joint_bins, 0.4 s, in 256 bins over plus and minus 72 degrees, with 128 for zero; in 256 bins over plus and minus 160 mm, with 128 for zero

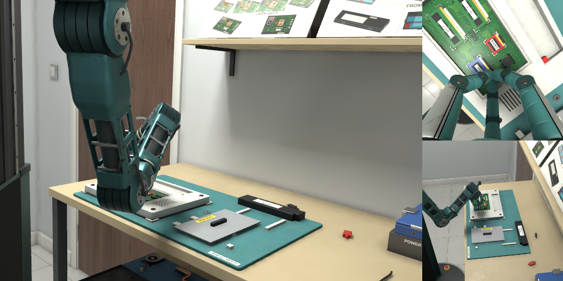R joints -69 14 112 45 -100 104, 150 436 73, 6 35 -94, 92 -38 -9, 0, tips 0 -7 153, 7 4 153, -7 4 152. Torso joints 691. Base. Camera 214 -738 416, 10 98 -17, 99 -9 5

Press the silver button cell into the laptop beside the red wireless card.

155 108 140 131 170 129 19 128 121 130 135 133 131 121 132 130 128 128 128 128
